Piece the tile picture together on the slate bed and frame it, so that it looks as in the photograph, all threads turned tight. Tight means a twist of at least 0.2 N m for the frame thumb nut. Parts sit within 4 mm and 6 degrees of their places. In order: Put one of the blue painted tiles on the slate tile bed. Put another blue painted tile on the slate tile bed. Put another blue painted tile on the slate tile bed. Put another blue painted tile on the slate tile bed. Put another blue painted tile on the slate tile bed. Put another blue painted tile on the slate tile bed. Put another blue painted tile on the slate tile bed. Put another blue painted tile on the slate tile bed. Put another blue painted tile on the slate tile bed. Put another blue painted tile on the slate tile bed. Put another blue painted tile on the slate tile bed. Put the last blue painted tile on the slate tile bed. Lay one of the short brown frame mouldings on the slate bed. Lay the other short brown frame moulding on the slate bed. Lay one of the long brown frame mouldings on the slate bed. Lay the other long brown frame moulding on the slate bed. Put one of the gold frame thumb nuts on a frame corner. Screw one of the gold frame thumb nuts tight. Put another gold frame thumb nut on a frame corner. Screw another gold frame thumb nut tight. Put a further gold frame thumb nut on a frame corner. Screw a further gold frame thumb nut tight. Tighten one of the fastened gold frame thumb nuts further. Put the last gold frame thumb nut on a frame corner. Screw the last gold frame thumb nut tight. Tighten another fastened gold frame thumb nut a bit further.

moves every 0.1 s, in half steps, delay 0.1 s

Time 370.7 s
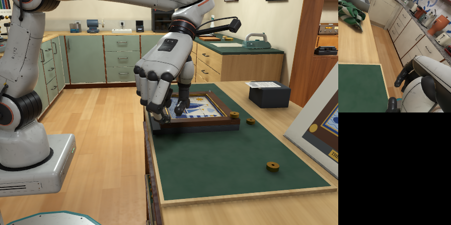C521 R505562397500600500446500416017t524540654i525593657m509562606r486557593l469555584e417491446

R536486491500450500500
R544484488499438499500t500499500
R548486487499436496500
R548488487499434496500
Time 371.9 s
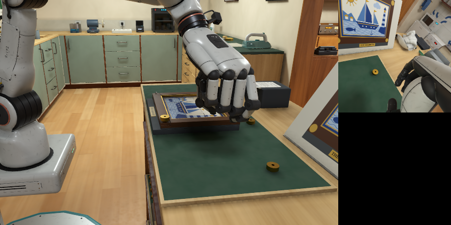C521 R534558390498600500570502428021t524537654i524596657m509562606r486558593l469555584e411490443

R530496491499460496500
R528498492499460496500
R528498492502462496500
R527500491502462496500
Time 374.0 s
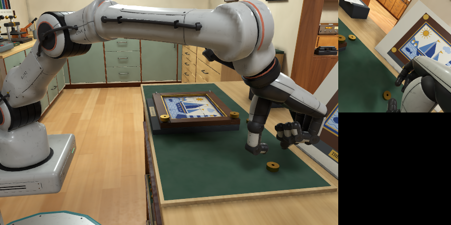C521 R560574383500600500592500538021t524537654i524596657m509562606r486557593l469555584e443516417

R500496503
hold
R497498503
hold
hold
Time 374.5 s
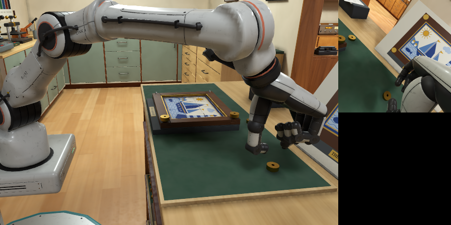C521 R560574383500600500592500538021t524537654i524596657m509562606r486557593l469555584e443516418

R501520501
R506544503
R504556502
R500548503499500499500
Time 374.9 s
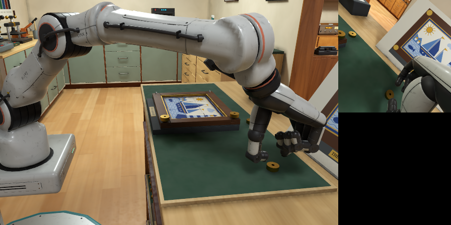C521 R561581383500600501592500538021t524537654i524596657m509562606r486557593l469555584e443517417

R499534501
R499520501
hold
R496502501
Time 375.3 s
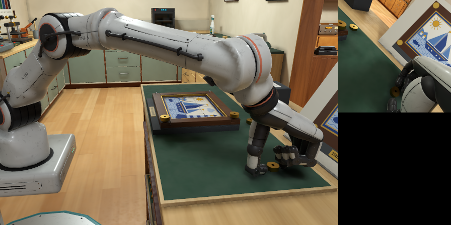C521 R561587383500600500592500538021t524537654i524596656m509562606r486557593l469555584e443517418

hold
hold
R499502501t501506500i501495500
Rt501512500i501489500
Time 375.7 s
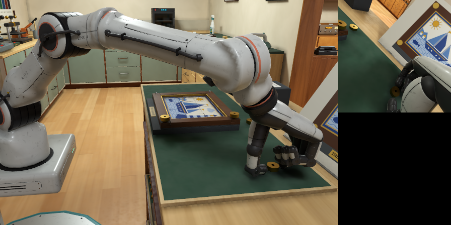C521 R561587383501600500592499538021t524537654i524596656m509562606r486557593l469555584e443516418

Rt500511500i501489500
Rt500498500i500500499m500500499
Rt501501497i501496497m500500497r500500498l501501498
Rt502509494i502490494m500499495r500500496l501501496
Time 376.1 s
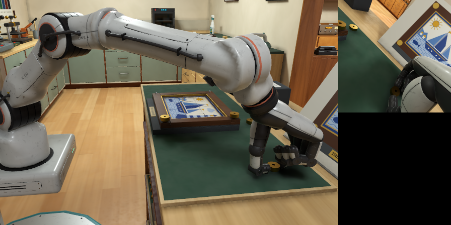C521 R562588383500600500592500538011t524544654i525590655m509562604r486558593l470556584e443517418

Rt501513495i502487495m500500495r500500496
Rt501511496i502490496m500500495r500500496l501501496
Rt501514496i502487496m500500495r500501496l501501497
Rt502514495i502486495m500500496r500501496l501501497
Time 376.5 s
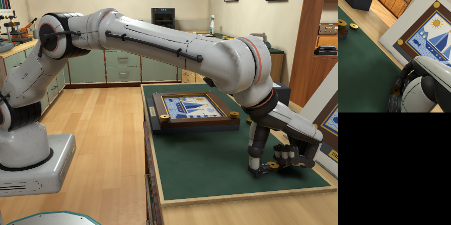C521 R561588383500600500592500538008t524546653i525588654m509562598r486558588l470557579e443517418

Rt502515495m500500496r500501496l500501497
Rm500500496r500501496l500501497
Rm500500496r500501496l500501497
R497494500m500501496r500501496l500501497
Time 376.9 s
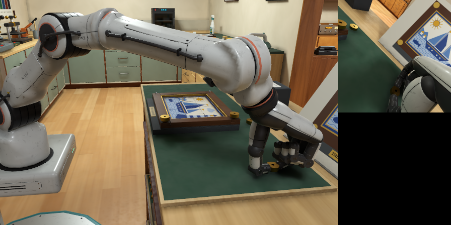C521 R561588383500600500592500538007t524546653i525588655m509562593r486559583l469558575e443517418

R497488500
R499472501i503485494m500502498r499502498
R497454503
R497436503
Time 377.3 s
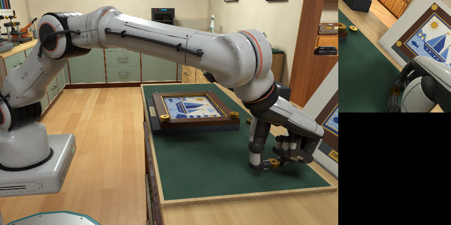C521 R561584383500600500592500538008t524546654i525588656m509564589r486560580l469559573e443516418

R497424503
R495432521500494500500
R492460555500484500500
R488480592499472501500
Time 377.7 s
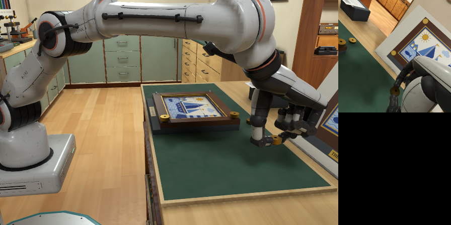C521 R561570388501600500590499543008t524546654i526588656m509564589r485561580l469559573e443515420

R485486614500466503500
R485486626501462501500
R483490630501460501500
R482494631501460501500
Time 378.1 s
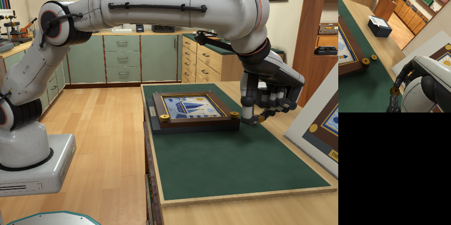C521 R558568410501600499577500563008t524546654i526588656m509564589r485561580l469559573e441510426

R482496628501462501500
R483498630501460501500t504515494
R483498630501460501500
R483500627501462501500
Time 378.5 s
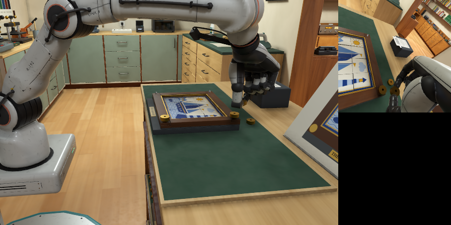C521 R555567438501600499556501583008t524546654i526588656m509564589r485561580l469559573e441507435

R483498627503462503500
R483500630503460503500
R484502628501460501500
R482504628503462500500
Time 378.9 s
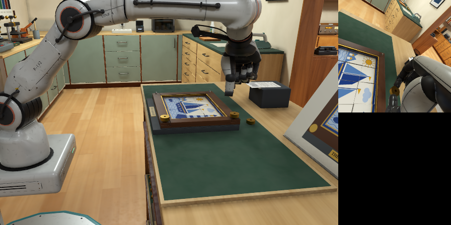C521 R552567466500600499529501596008t525546654i526588656m509564589r485561580l469559573e444508444

R483506627503462500500
R485510623501462501500
R483512613501466501500
R487512593501472501500
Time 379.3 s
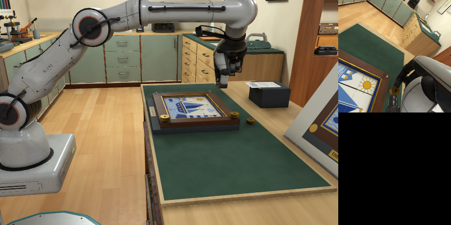C521 R549569493501600499501501600008t525546654i526588656m509564589r485561580l469559573e450514454

R489508569503478500500
R493504539503488500500
R495500515
R499498501501500501500
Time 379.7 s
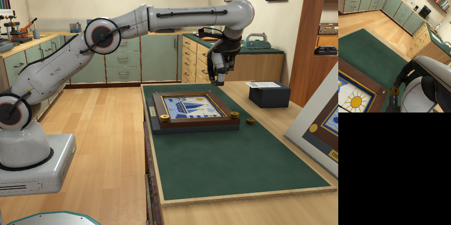C521 R548571506501600499487501599008t525546654i526588656m509564589r485561580l469559573e455520461

hold
hold
hold
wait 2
R497498497
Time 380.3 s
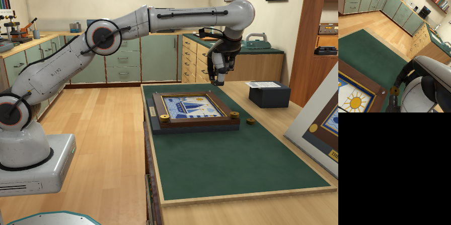C521 R548571506500600500487500599008t525546654i526588656m509564589r485561580l469559573e456521461

R499498496
hold
hold
hold
R480512497
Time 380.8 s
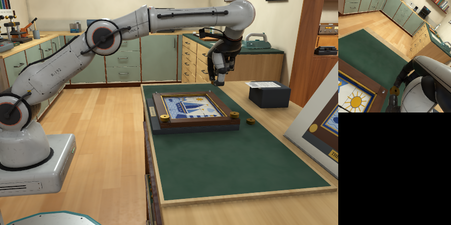C521 R548571506500600500487500599008t525546654i526588656m509564589r485561580l469559573e456521461

R466526496
R472524497
R489516497
R497512497
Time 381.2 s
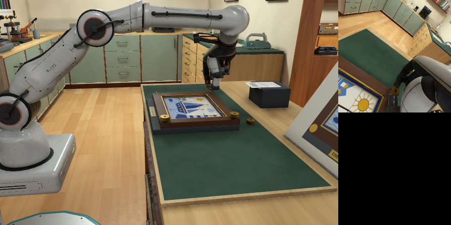C521 R543576506500600500487500599008t525546654i526588656m509564589r485561580l469559573e450514460

R499506499
R499506499
R499506499
hold
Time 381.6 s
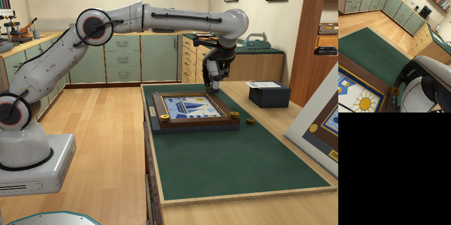C521 R543577506500600500487500599008t525546654i526587656m509564589r485561580l469559573e450514460

hold
R496502498
Rt502511496i501489495
Rt501504499i501496499
R496502498t500499500i501500500
Rt500499500i500501500
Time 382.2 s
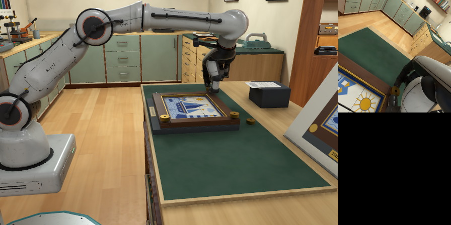C521 R543577506500600500487500599009t525545654i526588656m509564589r485561580l469559573e450514460

Rt501499500i500502500
Rt501498500i500502500
Rt500497500i500503500
Rt500497500
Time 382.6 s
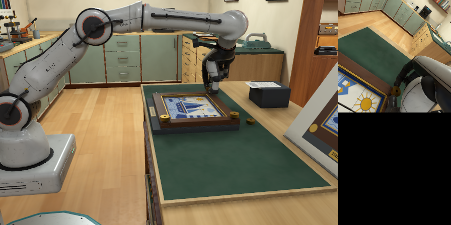C521 R543578505500600500487500599013t525543654i526591656m509564589r485561580l469559573e450514460

Rm500499505r500499502l501498503
Rt499499500i499501500m500499508r500499505l501497504
R499496499m500499508r500498505l501497508
R499492499m499500508r501498509l500499505
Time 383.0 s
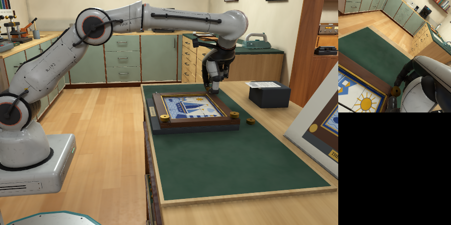C521 R543578505500600500487500599016t525540654i525593656m509563595r486559583l469557576e450514460

R499490499m499499508r500499507
R497492500r500499507l501500502
Ri499500501m500500503r500500503l501500502
Rm500500502r500500502l501500502
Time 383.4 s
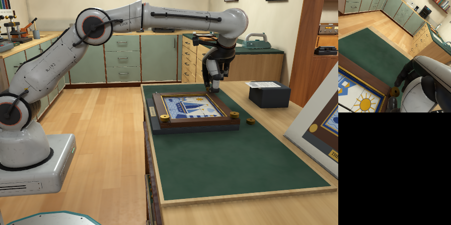C521 R543577506500600500487500599016t524540654i525593656m508562604r486557592l469556581e450514460

R499498499r500500501l500500503
R494498494
R475496477
R461496465
R491494481
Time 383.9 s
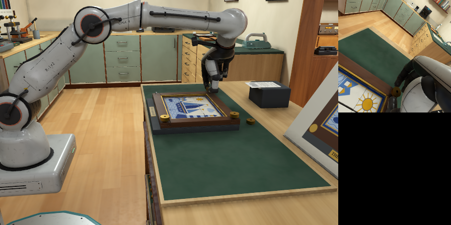C521 R541577504500600499487501599016t524540654i524594657m509561605r486557594l469556584e448511459

R535498502
R562502493
R570502475
R536502515i501493497
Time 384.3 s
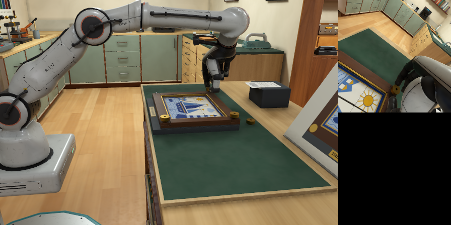C521 R547576502500600500487500599019t524540654i523600659m508562606r486557594l469556584e456521459

R496500568i501493497
R463496560i500499499
R446498513
R436496506i500501501
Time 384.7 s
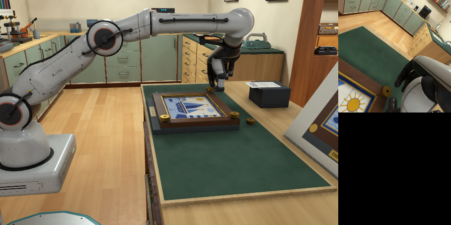C521 R547577509499600499487501599016t523540654i524593656m509561605r486557594l469556584e455520462

R434498521503500500500t505503500
R459498484t505507499
R499498432t502507499
R534500443t500501500
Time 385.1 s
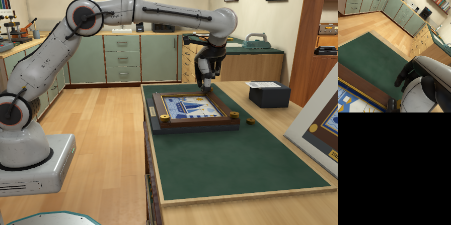C521 R536576509501600500487501599017t525539655i524594657m509562606r486557594l469556584e443507461

R551500484t499500500
R561502491t499499500
R566502476t499499500i499496499
R536504515i500492498
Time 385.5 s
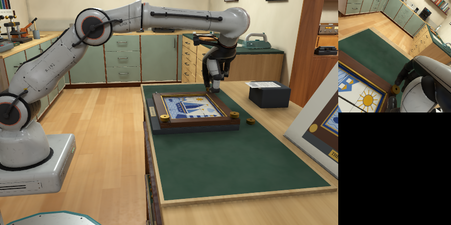C521 R545576502500600500486500599019t525540655i524600658m508562606r486557594l469556584e452516459

R499500568i501492498
R465496559i500499499
R446498513
R435496507i500501500
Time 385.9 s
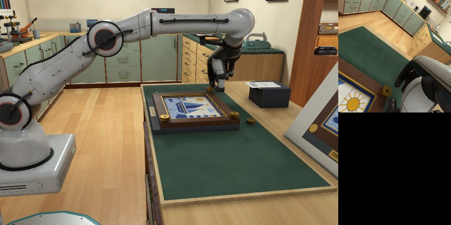C521 R547577509499600499487501599016t524539655i524592656m509561605r486557594l469556585e455520462

R432496521t503503499
R461496482t504508498
R499498432t502508498
R532500441t500502500
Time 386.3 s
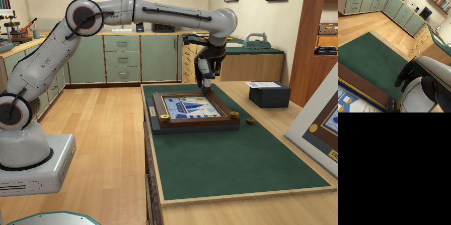C521 R536576506501600500487501599016t525540654i524593656m509562606r486557594l469556585e443507459

R551500487t499499500
R561500491
R567502477
R536506515i500493498
